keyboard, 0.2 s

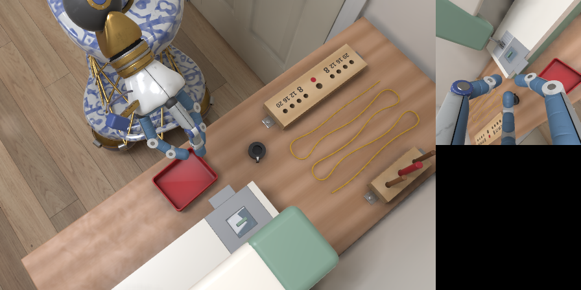R -39 552 180, 50 63 -59, -47 77 43, 23, tips 0 -20 147, 17 10 146, -17 10 146. Base. Camera 747, 0 95 31, 100 0 0

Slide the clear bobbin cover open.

> d18 f20 s22 i3 e4 l1
